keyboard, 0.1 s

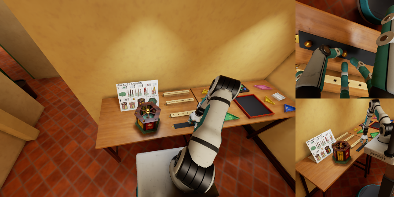R 436 955 507, 0 100 0, -89 0 46, 28, tips 0 -22 147, 112 -36 130, 13 18 146, -13 17 146, -113 -37 129. Base. Camera 1816, 0 76 64, 100 0 0

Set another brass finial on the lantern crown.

> f7 s1
